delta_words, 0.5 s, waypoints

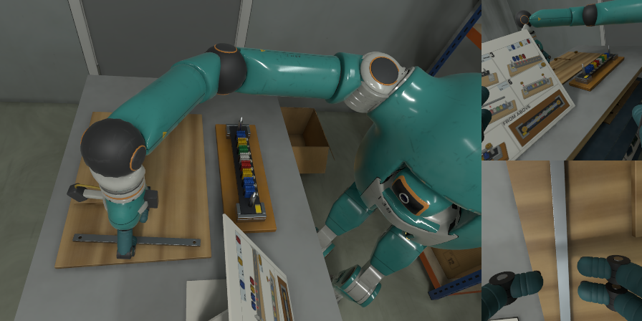R -114 532 240, -1 100 0, -2 0 100, 27, tips 0 -24 129, 12 21 131, -12 21 131. L 387 370 24, -79 20 58, 61 28 74, 126, tips 0 75 145, 12 -74 147, -12 -74 147. Base. Camera 1439, 12 78 62, 99 -15 0

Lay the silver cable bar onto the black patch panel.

R right 2 down 48 close 2t500502500i500500500m500500500 L right 0 B500500500
